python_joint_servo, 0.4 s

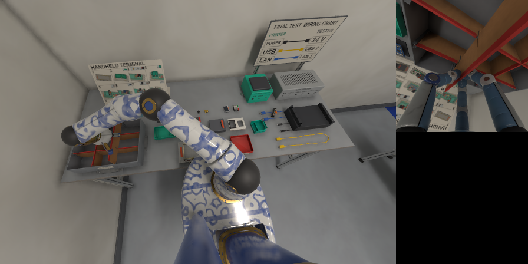R joints -42 66 54 71 -81 70 20, 374 555 128, 44 5 -89, 2 100 7, 0, tips 0 -10 146, 5 3 145, -5 3 146. Torso joints 582. Base. Head -7 63. Camera 3 144 787, 45 -6 -89, -13 -99 0
arm.servo_j([-0.735, 1.159, 0.936, 1.244, -1.422, 1.230, 0.356])
arm.gripper.move(0.000)
arm.move_thumb(0.000, -0.010, 0.146)
arm.move_index(0.005, 0.003, 0.145)
arm.move_middle(-0.005, 0.003, 0.146)
torso.move(0.582)
base.move(0.000, 0.000, 0.000)
head.move(-0.127, 1.099)

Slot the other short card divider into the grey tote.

arm.servo_j([-0.739, 1.170, 0.927, 1.241, -1.427, 1.220, 0.362])
arm.gripper.move(0.030)
arm.move_thumb(0.000, 0.015, 0.129)
arm.move_index(-0.023, -0.013, 0.119)
arm.move_middle(0.025, -0.015, 0.118)
head.move(-0.126, 1.098)
